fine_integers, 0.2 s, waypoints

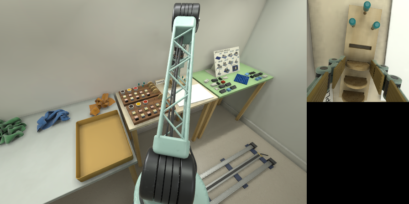R 262 -949 57, 0 0 -100, -65 76 0, 64. Base. Camera 15 134 738, 31 -68 -67, -91 -41 0
26153,-94920,5738,10950,-29429,19,6350,0,0,0

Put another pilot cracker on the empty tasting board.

26155,-94916,5751,10949,-29428,37,5923,-6,-3,0
